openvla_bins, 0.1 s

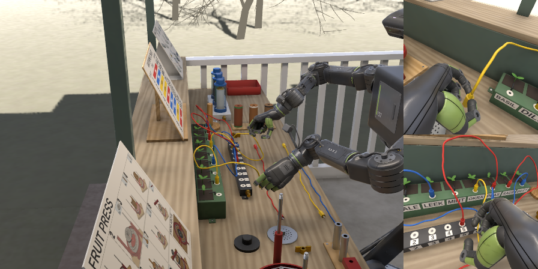R 235 18 1795, -24 97 1, -84 -21 51, 12, tips 17 28 107, 17 66 108, 6 43 74, -10 40 66, -21 39 59. L 192 164 1448, -52 53 68, 62 -32 72, 2, tips 19 -35 106, 20 -59 108, 7 -45 63, -10 -43 55, -22 -42 50. Base. Camera 886, -2 -92 -40

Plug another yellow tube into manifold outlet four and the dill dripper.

128 128 128 128 128 128 32 128 128 128 128 128 128 128 128 128 128 128 128 128 128 128 128 128 128 128 128 128 0 128 128 128 128 128 128 128 128 128 128 128 128 128 128 128 128 128 128
